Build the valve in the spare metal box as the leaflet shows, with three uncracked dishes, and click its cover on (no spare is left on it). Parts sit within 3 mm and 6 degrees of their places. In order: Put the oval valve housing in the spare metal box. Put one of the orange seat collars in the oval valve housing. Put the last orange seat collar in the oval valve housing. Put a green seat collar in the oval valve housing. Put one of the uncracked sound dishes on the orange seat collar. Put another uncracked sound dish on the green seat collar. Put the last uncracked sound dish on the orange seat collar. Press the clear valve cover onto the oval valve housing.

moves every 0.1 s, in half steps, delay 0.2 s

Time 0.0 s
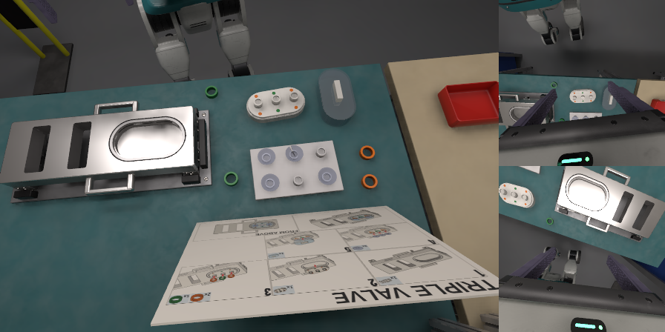C571 R424592361500600500404500472128e354536386 L505591379500600500596500528128e553536436

hold
B504500495
B513500481
B525499463
L498502495 B535498449
R497502496 L497502494 B541498441
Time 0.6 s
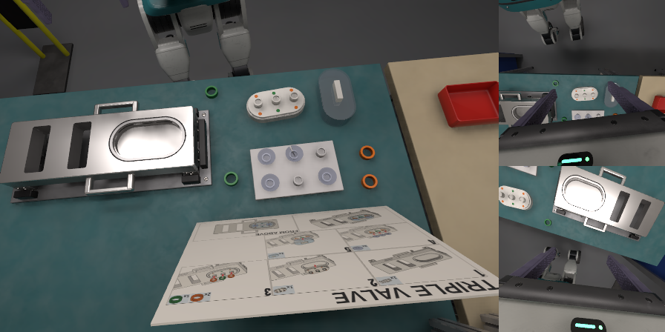C571 R421592358500600500403500476128e353536386 L502591374500600499597500524128e553536431

B542498439
R497500501 B539498443
B532498453
B521499468
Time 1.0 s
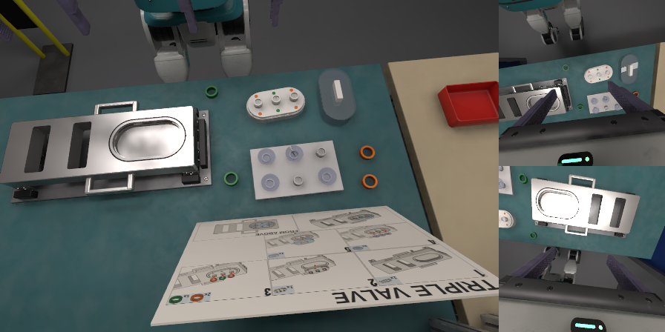C571 R404592346500600500400500494128e343536386 L487592346500600500600500506128e547536395

R503498504 L503498504 B509500486
R505496503
L504498505
hold
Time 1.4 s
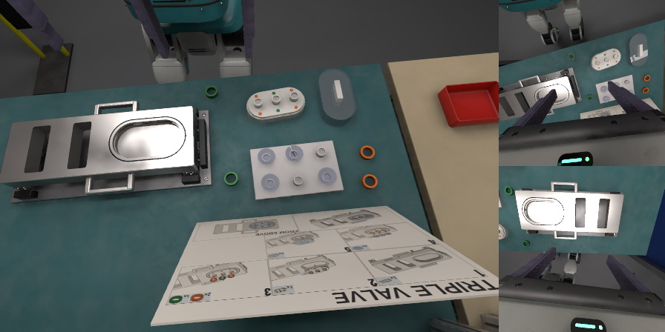C571 R396592341500600500400500502128e337536387 L479592335500600500600500498128e541536375

R498502499
hold
hold
R502500517 L517510507500490500460
R503500536 L534520512500476500460
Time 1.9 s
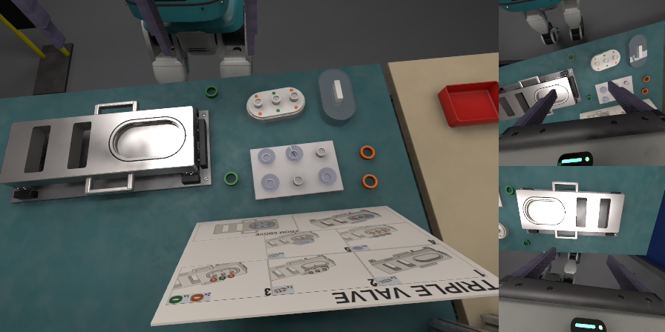C571 R397592342500600500400500502128e338536386 L479591336500600500600500498128e542536376

R505498557 L546526516500456500460
R506498572 L548528517500438500500
R507500575e483494532 L550530516500432500500e540506535
R506500572e485492531 L550530516500430500460e537504536
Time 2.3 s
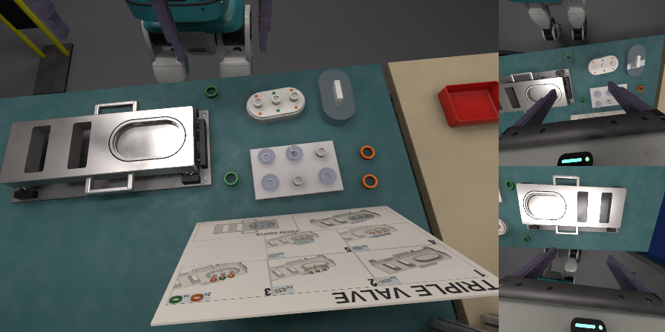C571 R397592349500600500400500502128e335536389 L486595338500600500598500517128e548538379

R504500555e489496521 L549530518500430500460e536510534
R503500536e493498512 L548530517501430498460e536514531
R502500517 L544536515503430499460e532516529
R502500505 L541542513500430500500e529516527
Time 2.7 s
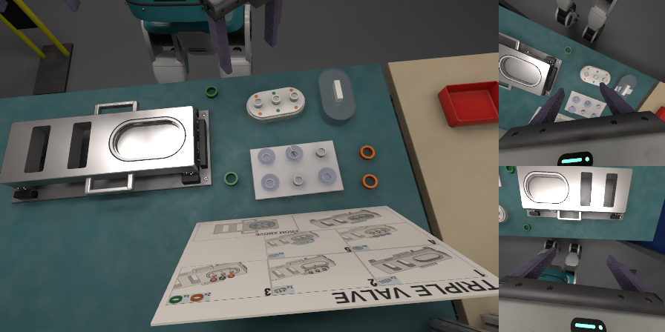C571 R399592364500600499400500502128e331535396 L497602341500600499576501565080e557539386

L533548511500432500500e524516522
L526552510500432500500e524526511
L521556507500430500500e523534504
L518562505500434500500e520540497
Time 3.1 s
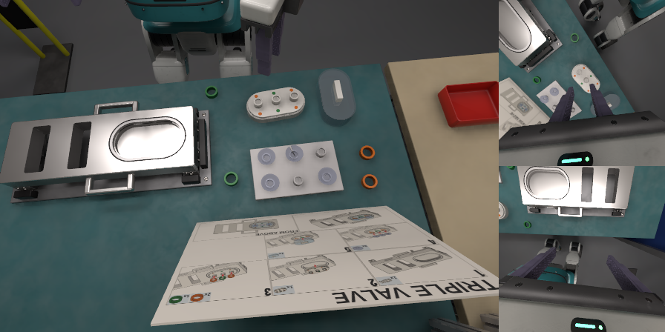C571 R399592366500600500400500502128e331535397 L506611344500600500532500595040e564543392

L513572505500454500500e517544493
L510578503500476500500e514540492
L505568503500490500500e509536491
L504552502e506536489
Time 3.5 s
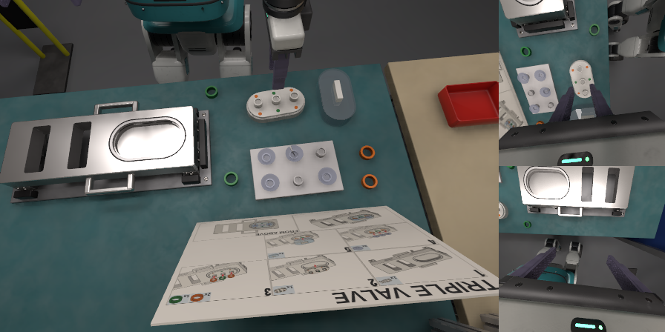C571 R399592366500600500400500502128e331535396 L510625346500600500486500599040e568552392

L502532501
L500518500
L500508500
hold
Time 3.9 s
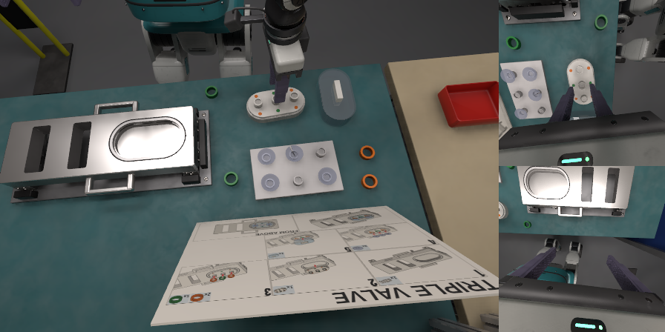C571 R399592366500600500400500502128e331535397 L511637346500600500482500598040e570559390

hold
hold
hold
L500520500
L500538500
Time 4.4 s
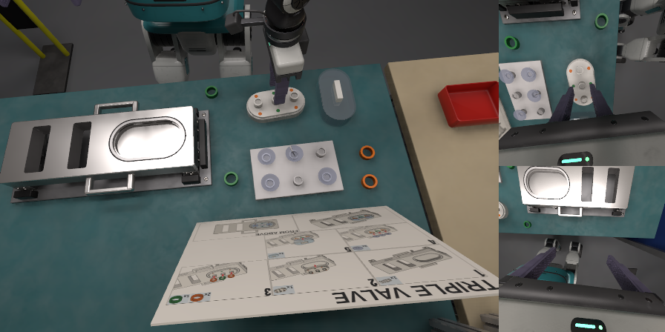C571 R399592366500600500400500502128e331535396 L511638346500600500482500598040e570559390

L499540502
L500532500
L500518500
hold
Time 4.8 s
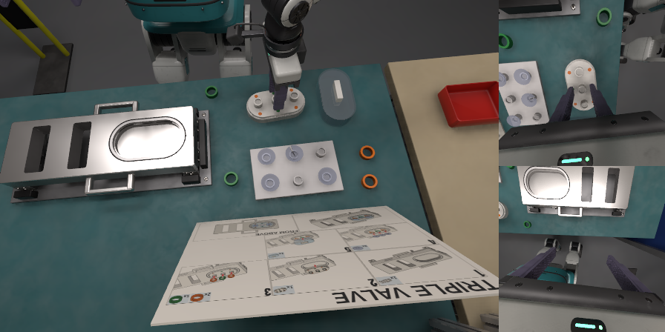C571 R399592366500600500400500502128e331535396 L510646346500600500482500598040e570561389

hold
L500500500500500500470
hold
hold
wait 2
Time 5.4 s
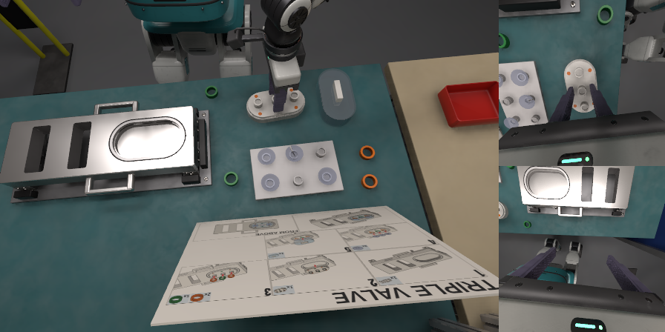C571 R399592366500600500400500502128e331535396 L510647346500600500482500598040e570562388

hold
L500496500
L500478500
L496452498
L487428495e488468500
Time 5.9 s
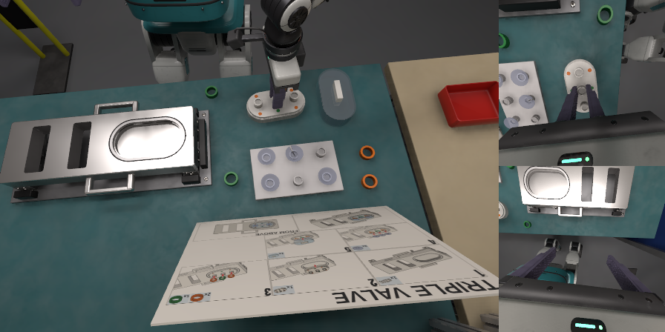C571 R399592366500600500400500502128e331535396 L510647346500600500482500598022e570562388

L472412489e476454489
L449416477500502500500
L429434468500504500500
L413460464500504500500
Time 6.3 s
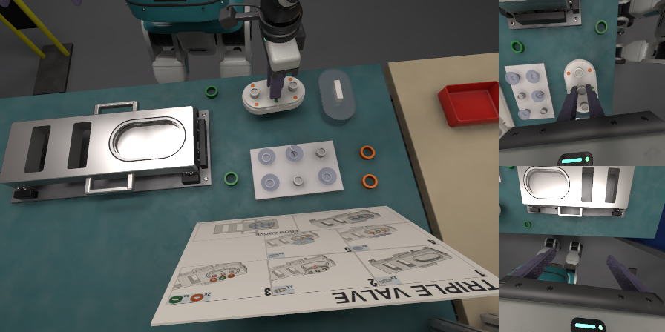C571 R399592366500600500400500502128e331535396 L507632345500600500482500598022e568556388

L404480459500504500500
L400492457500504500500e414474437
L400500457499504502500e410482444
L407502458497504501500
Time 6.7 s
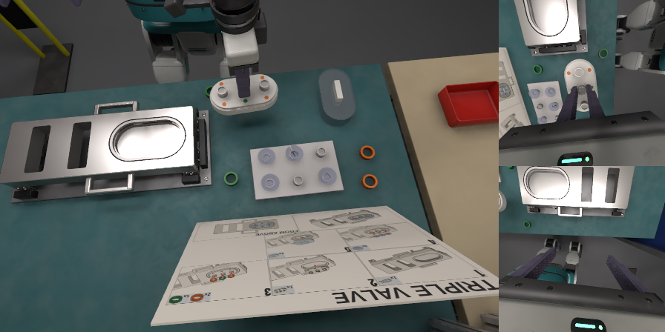C571 R399592366500600500400500502128e331535396 L489622337501600501485499599009e553547375

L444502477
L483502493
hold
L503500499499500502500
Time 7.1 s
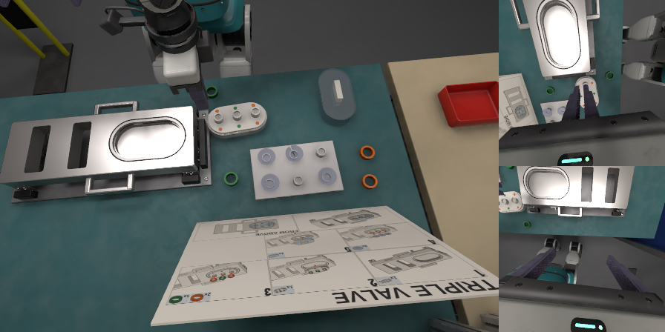C571 R399592366500600500400500502128e331535397 L470622330501600501487499599010e535544365

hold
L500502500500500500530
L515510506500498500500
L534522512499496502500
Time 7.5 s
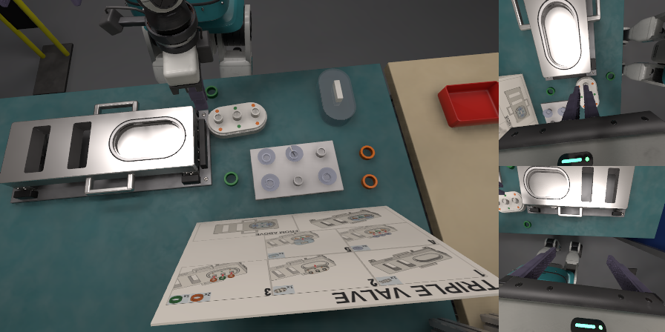C571 R399592366500600500400500502128e331535397 L471622329500600500487500599010e536545365

L556536519499494506500
L569546524500490509500
L559548521501492507500
L540544515500496504500
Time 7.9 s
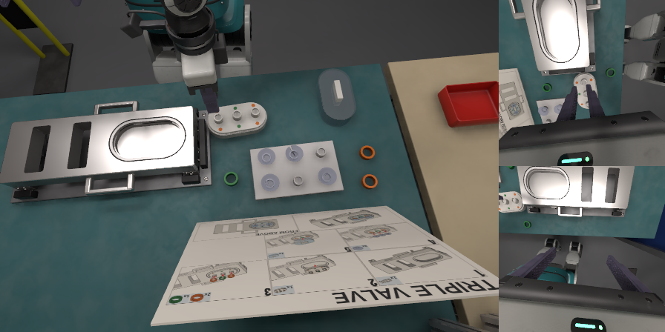C571 R399592366500600500400500502128e331535397 L478627332498600500484500599033e544547368

L520534509
L506520501500498500500
L501510498
hold
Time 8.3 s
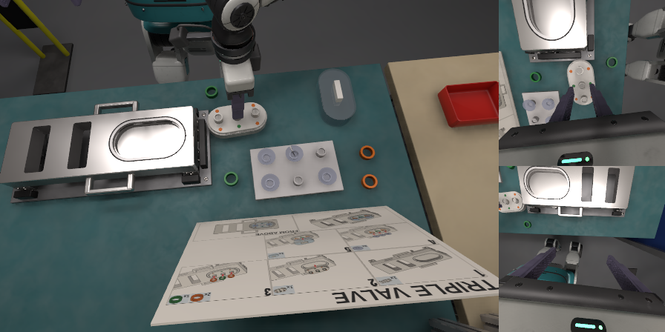C571 R399592366500600500400500502128e331535397 L487636335494600499480500598040e554553373

hold
hold
hold
L499518502e495498497
L497538501
